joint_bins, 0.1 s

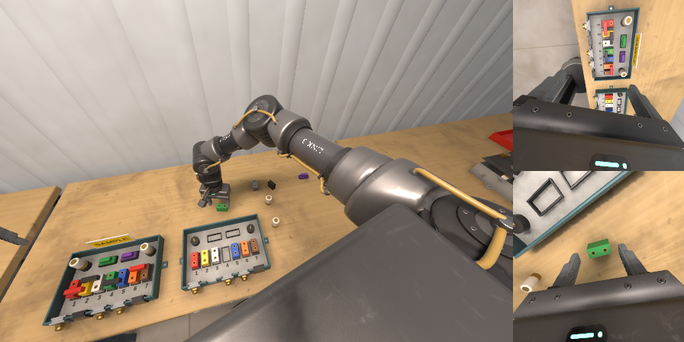R joints 85 2 -128 71 -52 7 17, 557 -91 75, 0 0 -100, 56 83 0, 68. L joints 132 52 -127 124 -74 19 -147, 430 370 373, 0 0 -100, 84 -54 0, 110. Torso joints 914. Base. Head -28 49. Camera 119 -37 757, 58 -31 -75, -48 -88 0

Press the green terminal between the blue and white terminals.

127 128 128 125 128 129 123 158 128 128 128 128 128 128 128 255 128 128 128 128 128 128
